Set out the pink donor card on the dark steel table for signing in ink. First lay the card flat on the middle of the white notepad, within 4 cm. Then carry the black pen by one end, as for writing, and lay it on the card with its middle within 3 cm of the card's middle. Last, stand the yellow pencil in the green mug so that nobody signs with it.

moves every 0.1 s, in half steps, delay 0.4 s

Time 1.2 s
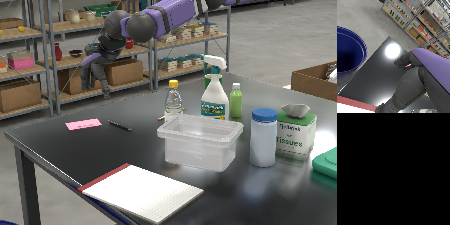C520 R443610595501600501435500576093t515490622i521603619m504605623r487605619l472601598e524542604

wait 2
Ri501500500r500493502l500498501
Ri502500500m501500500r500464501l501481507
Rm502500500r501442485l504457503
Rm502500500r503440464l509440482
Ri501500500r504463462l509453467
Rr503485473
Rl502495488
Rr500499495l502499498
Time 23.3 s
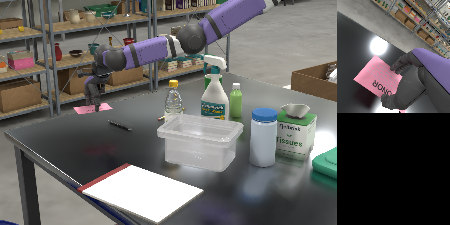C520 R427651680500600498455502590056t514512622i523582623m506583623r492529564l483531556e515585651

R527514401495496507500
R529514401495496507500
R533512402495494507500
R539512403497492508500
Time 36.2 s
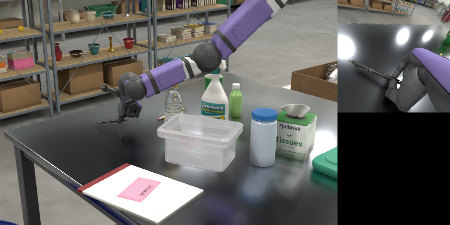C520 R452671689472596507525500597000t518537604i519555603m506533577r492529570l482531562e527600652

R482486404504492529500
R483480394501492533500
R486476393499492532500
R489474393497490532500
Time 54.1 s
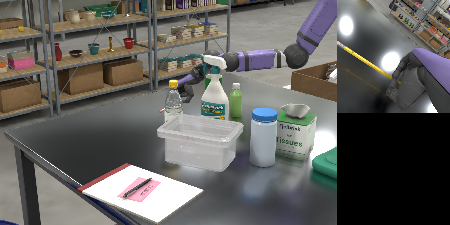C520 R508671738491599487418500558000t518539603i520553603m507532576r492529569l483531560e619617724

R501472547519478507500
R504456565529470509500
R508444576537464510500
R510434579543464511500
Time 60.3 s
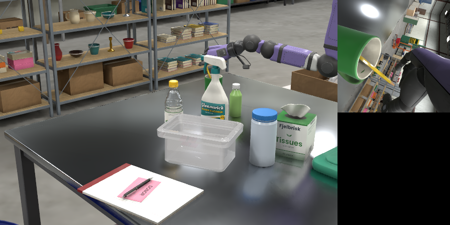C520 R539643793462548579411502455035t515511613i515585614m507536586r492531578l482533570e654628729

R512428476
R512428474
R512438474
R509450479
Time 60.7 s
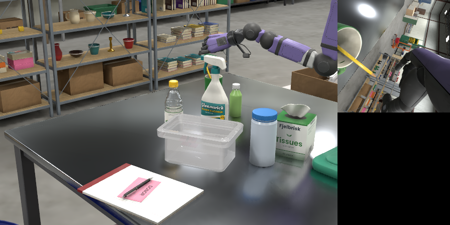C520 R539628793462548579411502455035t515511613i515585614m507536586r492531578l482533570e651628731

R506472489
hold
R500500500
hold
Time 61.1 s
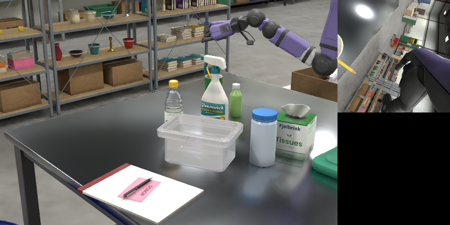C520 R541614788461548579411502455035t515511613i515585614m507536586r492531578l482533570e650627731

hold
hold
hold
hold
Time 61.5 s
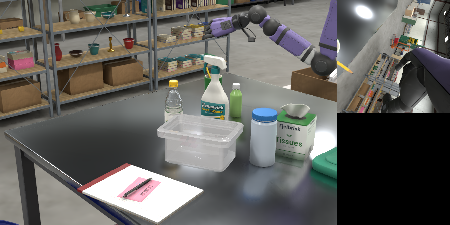C520 R541612787462548579411502455035t515511613i515585614m507536586r492531578l482533570e649627732

hold
hold
hold
hold
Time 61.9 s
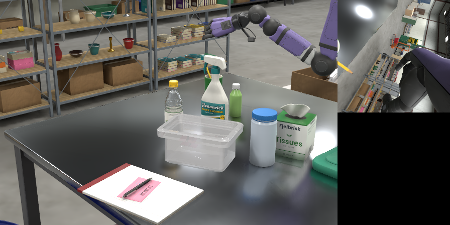C520 R541612787462548579411502455035t515511613i515585614m507536586r492531578l482533570e649627732

hold
hold
hold
hold
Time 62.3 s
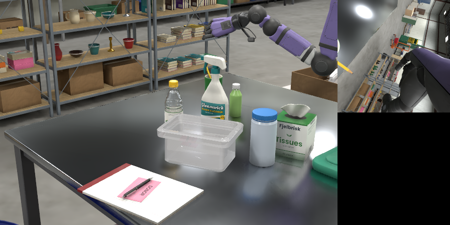C520 R541612787462548579411502455035t515511613i515585614m507536586r492531578l482533570e649627732

done
